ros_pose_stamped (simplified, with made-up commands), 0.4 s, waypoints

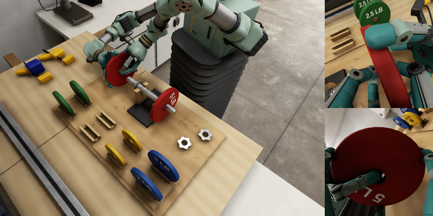R 505 -66 118, -21 97 11, -2 10 -99, 142, tips 0 -87 143, 71 44 145, -73 44 144. L 507 -61 125, 80 -4 -60, 13 -96 24, 11, tips 0 15 145, -10 -1 137, 2 -15 144. Base. Camera 720 585 738, -33 -49 -81, -83 55 1
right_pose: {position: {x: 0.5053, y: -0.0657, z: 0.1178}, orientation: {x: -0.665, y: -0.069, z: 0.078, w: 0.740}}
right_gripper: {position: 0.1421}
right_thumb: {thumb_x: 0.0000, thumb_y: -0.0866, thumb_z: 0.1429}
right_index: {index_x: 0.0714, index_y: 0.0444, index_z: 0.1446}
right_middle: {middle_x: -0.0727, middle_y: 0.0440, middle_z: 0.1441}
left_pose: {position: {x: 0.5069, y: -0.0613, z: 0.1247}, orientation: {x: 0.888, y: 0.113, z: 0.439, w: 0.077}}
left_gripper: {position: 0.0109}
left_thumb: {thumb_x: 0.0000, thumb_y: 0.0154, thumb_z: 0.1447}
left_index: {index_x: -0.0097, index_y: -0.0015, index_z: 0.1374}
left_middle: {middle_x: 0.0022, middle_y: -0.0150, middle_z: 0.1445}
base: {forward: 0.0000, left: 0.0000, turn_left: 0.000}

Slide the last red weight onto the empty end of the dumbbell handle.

right_pose: {position: {x: 0.5040, y: -0.0648, z: 0.1225}, orientation: {x: -0.663, y: -0.071, z: 0.076, w: 0.741}}
right_gripper: {position: 0.1400}
right_thumb: {thumb_x: 0.0000, thumb_y: -0.0612, thumb_z: 0.1501}
right_index: {index_x: 0.0314, index_y: 0.0159, index_z: 0.1515}
right_middle: {middle_x: -0.0319, middle_y: 0.0164, middle_z: 0.1510}
left_pose: {position: {x: 0.5043, y: -0.0615, z: 0.1266}, orientation: {x: 0.889, y: 0.113, z: 0.438, w: 0.076}}
left_gripper: {position: 0.0557}
left_thumb: {thumb_x: 0.0000, thumb_y: 0.0401, thumb_z: 0.1455}
left_index: {index_x: 0.0364, index_y: -0.0231, index_z: 0.1450}
left_middle: {middle_x: -0.0239, middle_y: -0.0203, middle_z: 0.1467}
base: {forward: -0.0001, left: 0.0000, turn_left: 0.000}
